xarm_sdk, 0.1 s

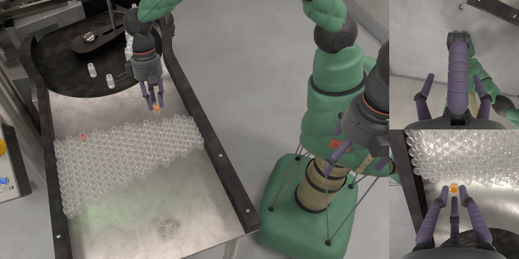R 362 -607 94, 27 26 -93, 94 -30 18, 25. L 487 -91 306, 0 0 -100, 0 -100 0, 102. Camera 938 -206 874, -55 -26 -80, -42 91 0
right.set_servo_cartesian([361.5, -606.5, 94.2, 168.8, -19.0, 75.7])
right.set_gripper_position(205)
left.set_servo_cartesian([487.2, -90.6, 306.4, -179.9, 0.1, 0.0])
left.set_gripper_position(850)

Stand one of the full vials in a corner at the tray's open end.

right.set_servo_cartesian([379.0, -583.5, 94.3, 168.7, -18.9, 75.8])
right.set_gripper_position(181)
left.set_servo_cartesian([487.3, -90.3, 306.3, -179.9, 0.1, 0.0])
